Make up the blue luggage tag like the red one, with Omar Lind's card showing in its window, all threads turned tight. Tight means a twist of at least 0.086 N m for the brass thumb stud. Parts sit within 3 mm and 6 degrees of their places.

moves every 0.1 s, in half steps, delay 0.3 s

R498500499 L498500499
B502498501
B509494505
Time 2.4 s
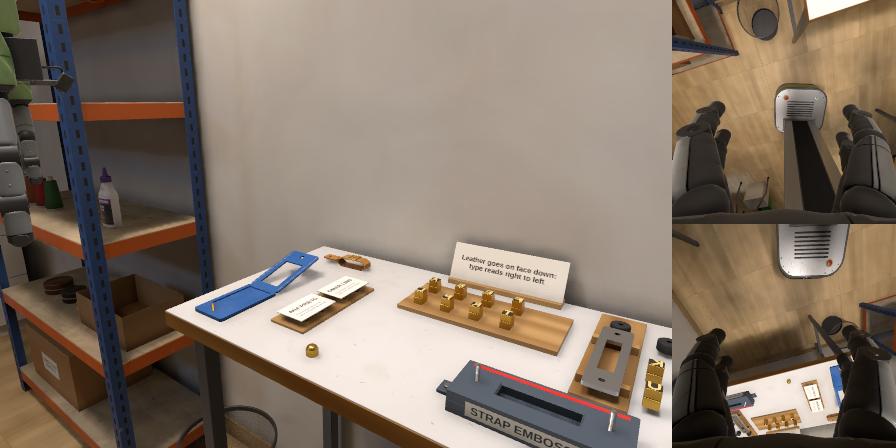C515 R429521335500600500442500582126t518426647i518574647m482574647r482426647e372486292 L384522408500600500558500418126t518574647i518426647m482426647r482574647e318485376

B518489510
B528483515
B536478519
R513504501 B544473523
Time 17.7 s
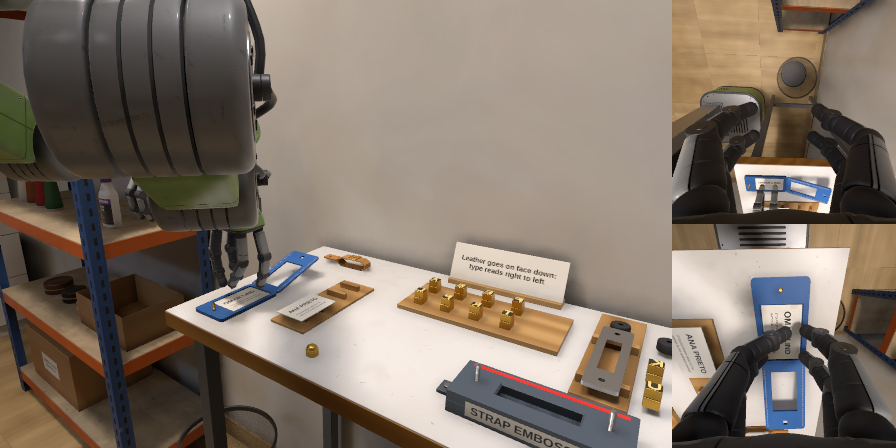C515 R457573428500600501421499561000t518511646i518523655m482522655r482476655e469517351 L406555478500600500560500580059t518538647i518463647m482463647r482538647e397514405

Rt496503496i500477491m500488491r500512491
Rt490491501i500475475m500490476r500505476
Rt485482501i500482458m500499461r500501461
Rt487481502i500487458m500505461r500496461
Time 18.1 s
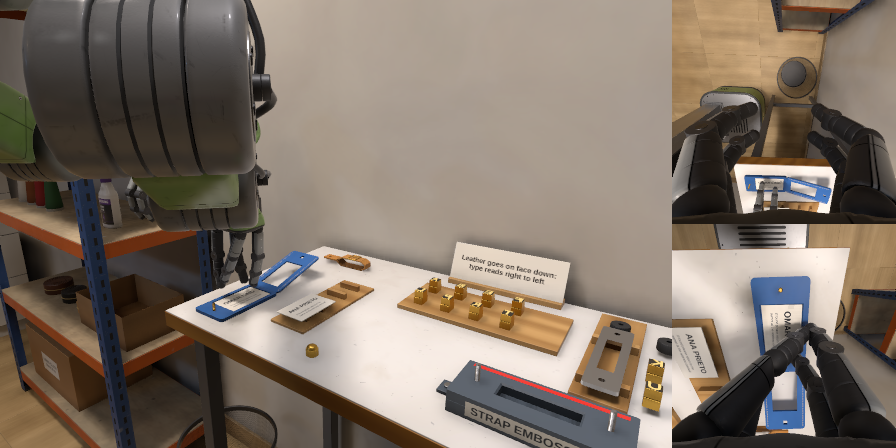C515 R457573428500600501421499561000t518522644i518531657m482511655r482491655e469517351 L406555478500600500560500580059t518538647i518463647m482463647r482538647e397514405

Rt495489500m500505478r500495475
Rt496493500i500503493m500502492
Rt498497500i500501497m500502496r500497497
Ri500500497
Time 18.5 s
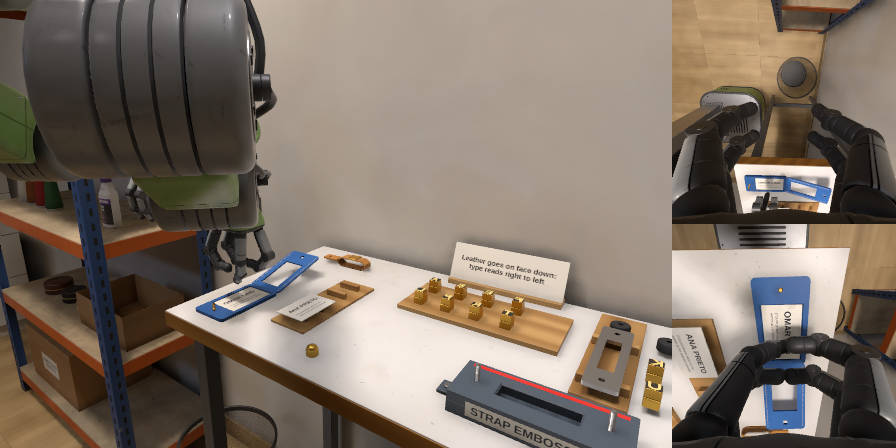C515 R457573428500600501421499561000t503503646i518510615m482509614r482492615e469517351 L406555478500600500560500580059t518538647i518463647m482463647r482538647e397514405

R503496500500494500500t499499501
R505488506500484500500t500501500
R511478515500468500500t500501500
R517468525500452500500t500502500i500499500
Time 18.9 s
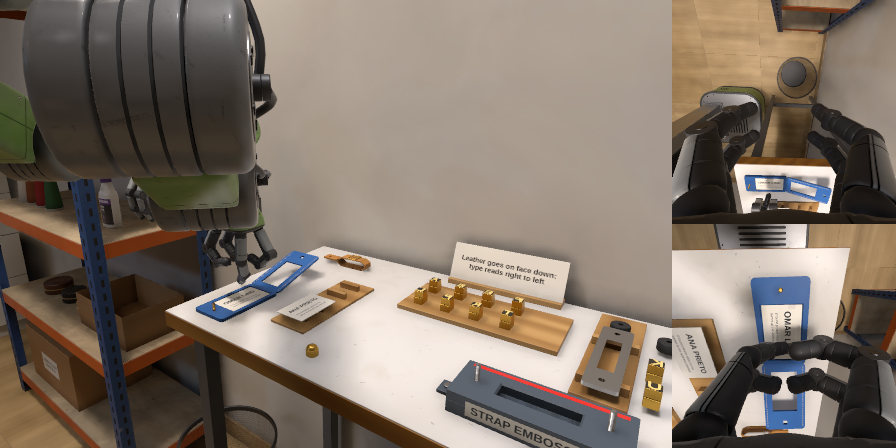C515 R457573428500600501421499561000t500499646i518512610m482511609r482489609e469517351 L406555478500600500560500580059t518538647i518463647m482463647r482538647e397514405

R524464535500440500500
R528466542500432497500
R530474548500426497500
R534482553501424499500e507466550
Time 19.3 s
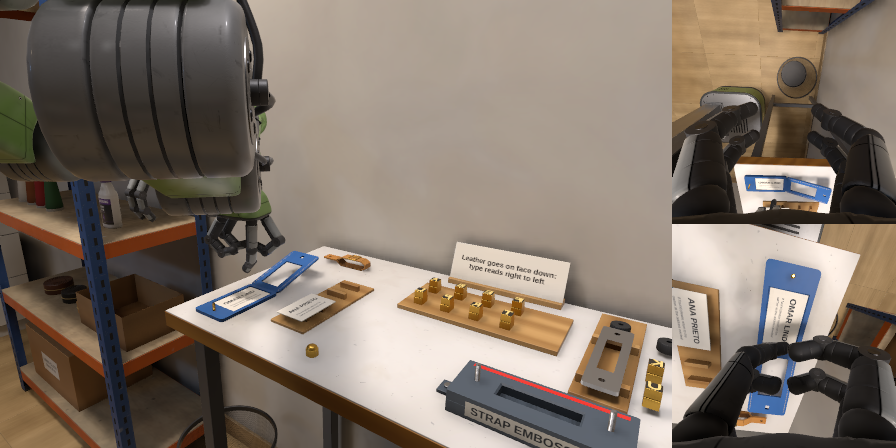C515 R460568432499600500407499537000t500500646i518512609m482511608r482489609e469514355 L406555478500600500560500580059t518538647i518463647m482463647r482538647e397514405

R535490554500424500500e510466553
R537496556500426500500e511468554 Le500500500
R535498557501426499500
R535498557503426500500
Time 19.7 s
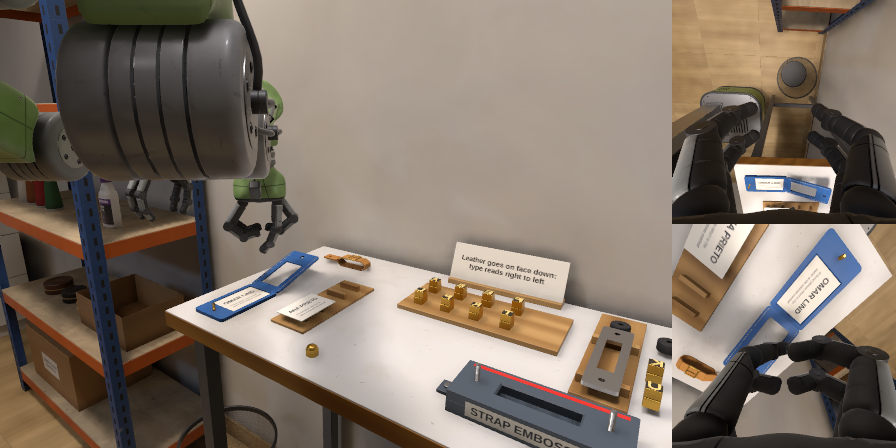C515 R467564443500600500401500484000t500500647i518511609m482511608r482489609e470507365 L406554478500600500560500580059t518538647i518463647m482463647r482538647e397514404

R537502556503426500500
R535506554503426500500e514484555
R530512548501428499500
R526520541501434499500
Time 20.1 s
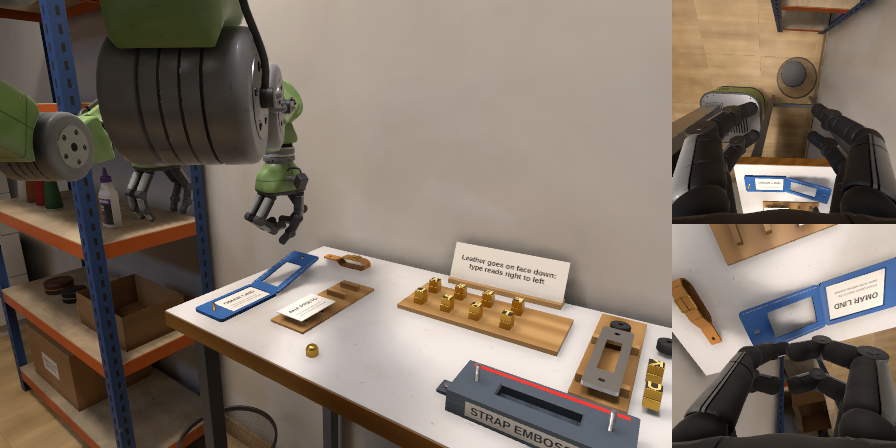C515 R474564456500600499424500435000t500500647i518511609m482511608r482489609e473501377 L406555478500600500560500580059t518538647i518463647m482463647r482538647e397514404

R521520532503446500500
R515518519503462500500
R508512509503478500500
hold
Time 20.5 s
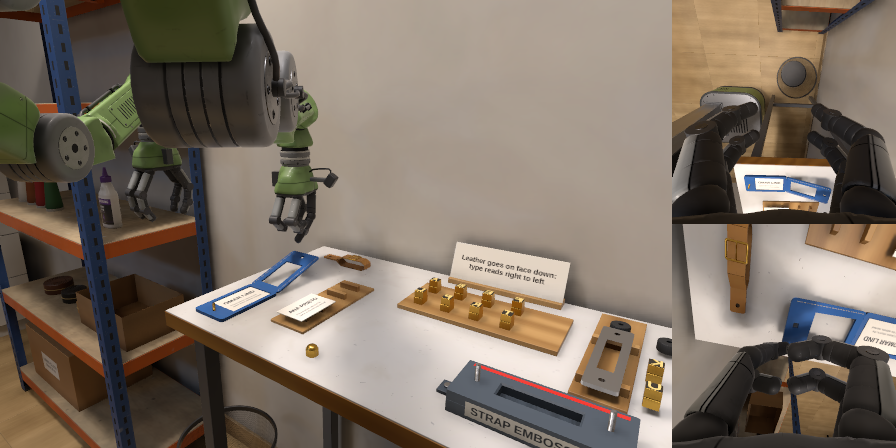C515 R481567466500600499464499407000t500500647i518511609m482511608r482489609e476496389 L406555478500600500560500580059t518538647i518463647m482463647r482538647e397514404

Re499522501
Re499522501
Re500516503
Re500508500
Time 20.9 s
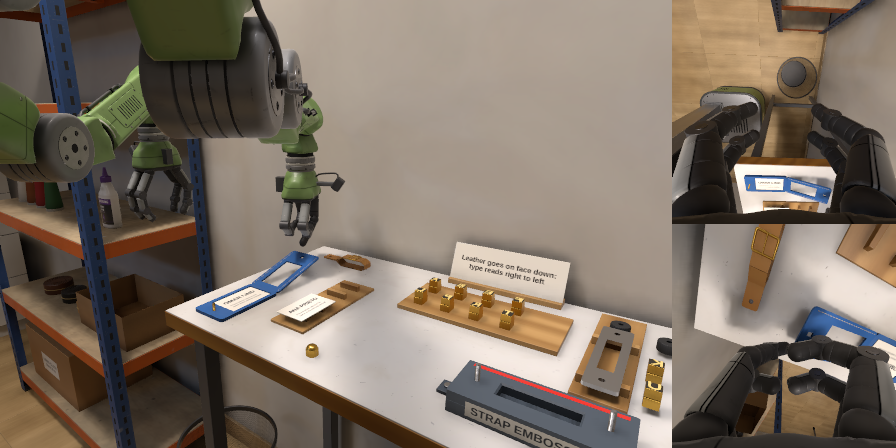C515 R482569469500600500478500403000t500500647i518511609m482511608r482489609e477496392 L406555478500600500560500580059t518538647i518463647m482463647r482538647e397514404

hold
hold
hold
hold
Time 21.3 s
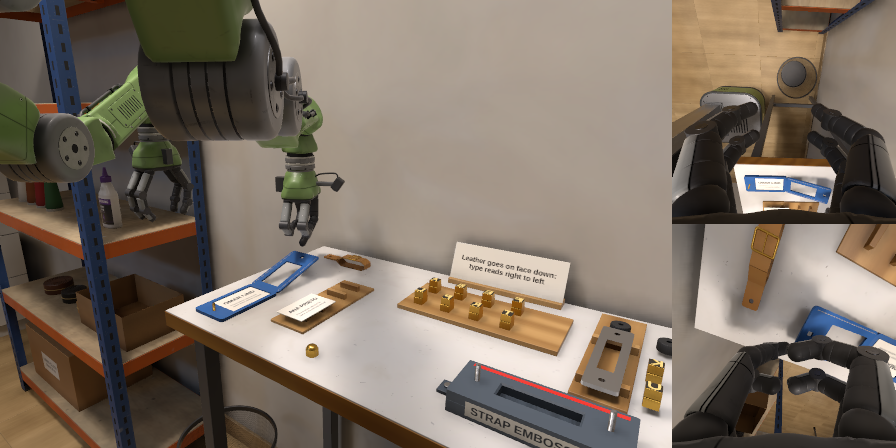C515 R482570469500600500477501403000t500500647i518511609m482511608r482489609e477498391 L406555478500600500560500580059t518538647i518463647m482463647r482538647e397514404

R500516497
R500532497
R497540494499500499500
R493534490
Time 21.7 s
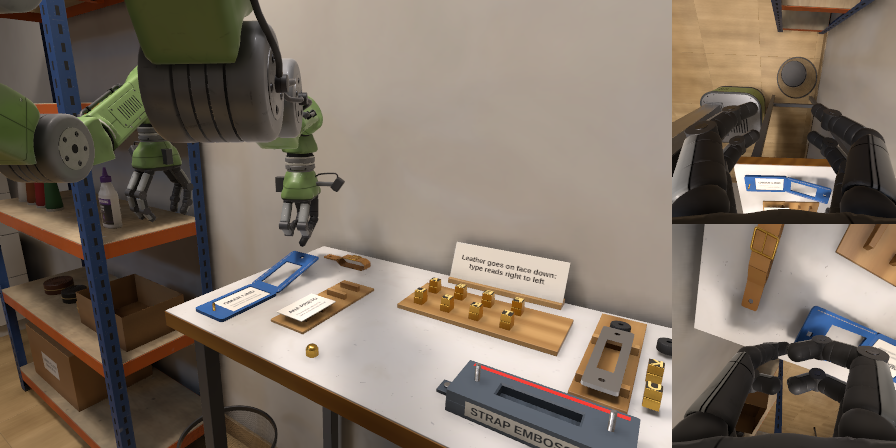C515 R482570469500600501477501403000t500500647i518511609m482511608r482489609e477498391 L406555478500600500560500580059t518538647i518463647m482463647r482538647e397514404

R491518484500500500500
R490496482
R490474482
R490458482
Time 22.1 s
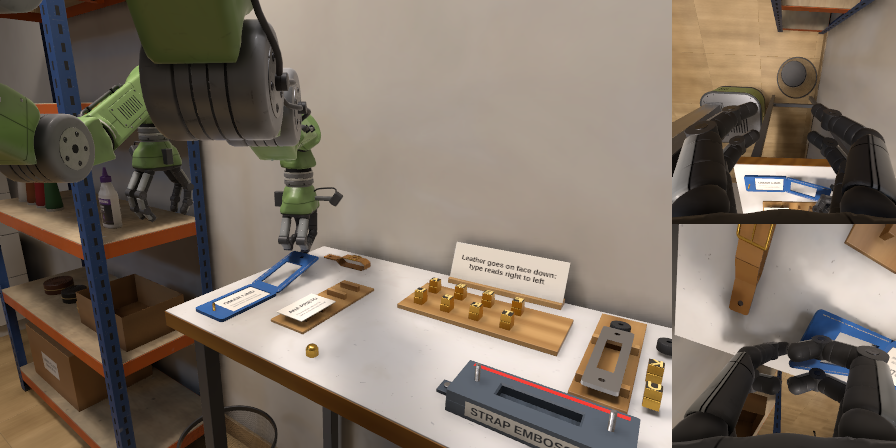C515 R481578467501600500478500403000t500500647i518511609m482511608r482489609e476501392 L406555478500600500560500580059t518538647i518463647m482463647r482538647e397514404

R484444477
R478436469
R471436459
R466440450
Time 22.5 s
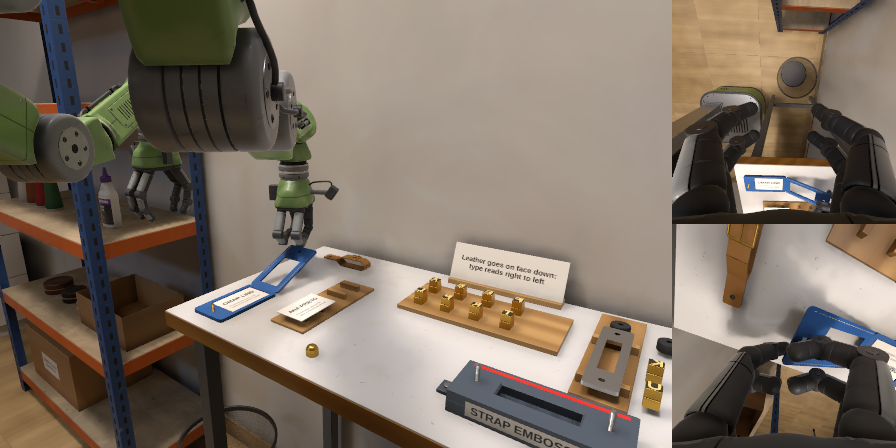C515 R479571464501600500477500403000t500500647i518511609m482511608r482489609e475502388 L406555478500600500560500580059t518538647i518463647m482463647r482538647e397514404

R460448444
R456458440
R455470435
R452480432
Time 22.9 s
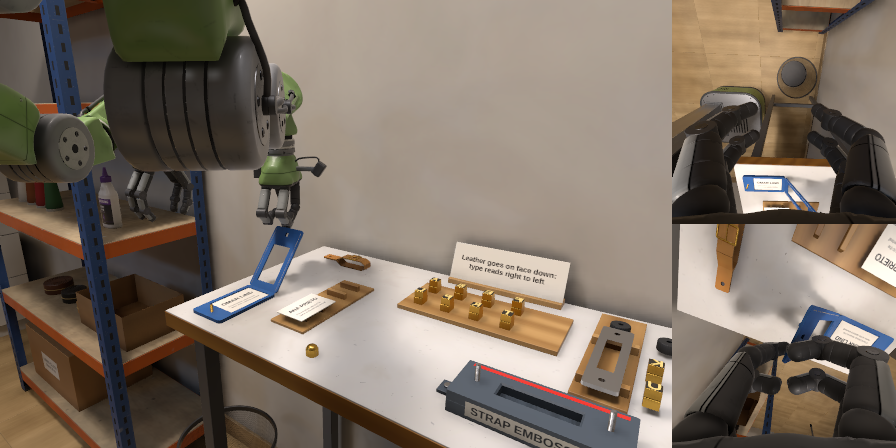C515 R472559456501600501477501403000t500500647i518511609m482511608r482489609e473501379 L406555478500600500560500580059t518538647i518463647m482463647r482538647e397514405

R450492432
R450504432
R452518432
R455528435
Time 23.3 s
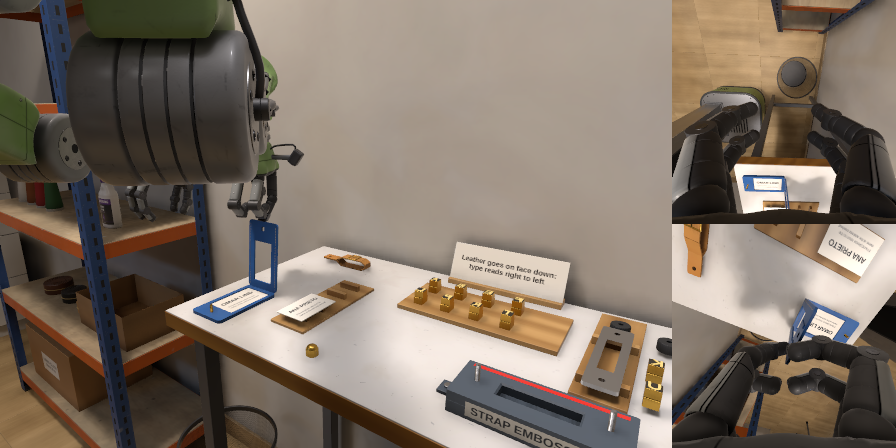C515 R463553443501600501477501403000t500500647i518511609m482511608r482489609e469501368 L406555478500600500560500580059t518538647i518463647m482463647r482538647e397514405

R458538441
R463542450
R470546457
R478546466
